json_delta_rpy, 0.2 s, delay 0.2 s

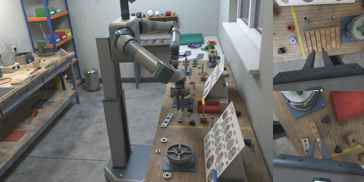R 438 -215 64, 0 -1 -100, 87 -50 0, 23. L 378 243 129, 0 0 -100, 1 -100 0, 29. Base. Camera 544 -1889 953, -22 89 -40, 98 20 -10

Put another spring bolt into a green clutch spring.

{"right": {"position": {"x": 0.7, "y": 0.3, "z": -12.3}, "rotation": {"roll": 0.0, "pitch": 0.6, "yaw": 1.5}}}
